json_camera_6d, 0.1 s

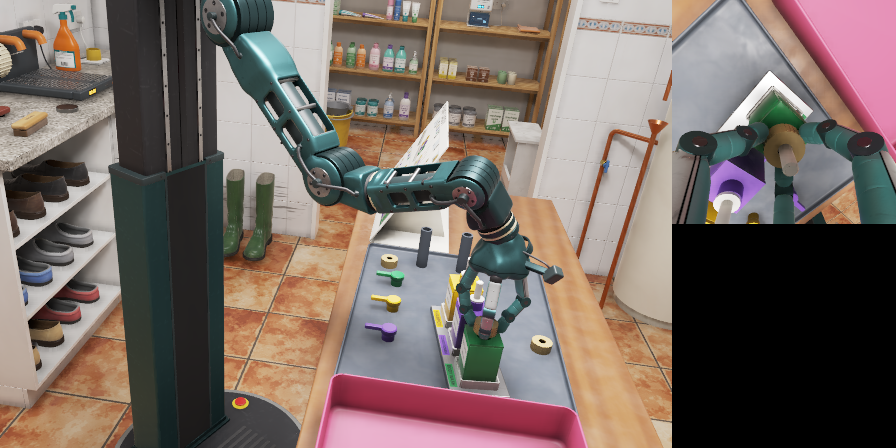R 244 163 1005, -12 95 28, -97 -5 -25, 34, tips 0 -25 152, 22 12 151, -22 13 152. Base. Camera 692, 7 -90 -44
{"arm": {"position": [0.244, 0.163, 1.005], "rotation": [0.219, 0.305, -0.927, -0.968, -0.052, -0.246], "gripper": 0.034, "thumb": [0.000, -0.025, 0.152], "index": [0.022, 0.012, 0.151], "middle": [-0.022, 0.013, 0.152]}, "base": [0.000, 0.000, 0.000]}

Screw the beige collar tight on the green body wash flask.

{"arm": {"position": [0.244, 0.163, 1.005], "rotation": [-0.231, 0.271, -0.934, -0.954, -0.251, 0.163], "gripper": 0.018, "thumb": [0.000, -0.018, 0.149], "index": [0.013, 0.008, 0.148], "middle": [-0.014, 0.008, 0.149]}, "base": [0.000, 0.000, 0.000]}
